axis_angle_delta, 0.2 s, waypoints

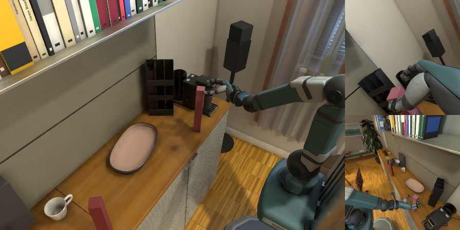R 549 -142 1153, 92 29 -24, 30 -95 0, 66, tips 15 7 125, 21 87 126, 4 89 126. Camera 144 767 1852, 41 -62 -66, -83 -55 0

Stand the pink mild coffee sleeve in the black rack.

position: 1.6 0.6 -1.5; rotation: 0.00 -0.01 1.00 1.0; gripper: 6.0; thumb: 0.0 0.3 0.0; index: 0.0 -0.2 0.0; middle: 0.0 -0.3 0.0
